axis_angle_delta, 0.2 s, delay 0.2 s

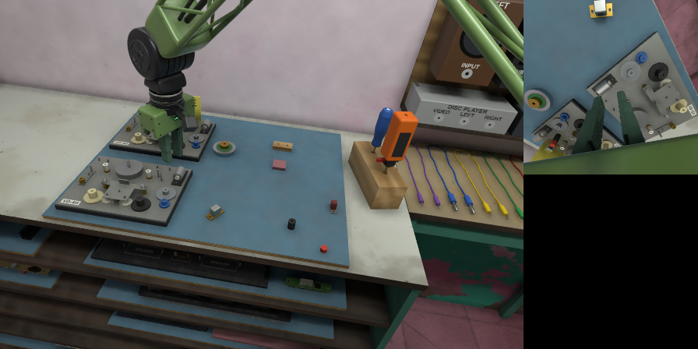R 974 186 93, 1 0 -100, -32 95 0, 22. Base. Camera 386 444 556, 58 -52 -62, -62 -78 8

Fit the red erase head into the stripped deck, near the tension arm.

position: -7.1 -6.9 0.2; rotation: 0.02 0.03 -1.00 15.7
base: 0.0 0.0 0.0
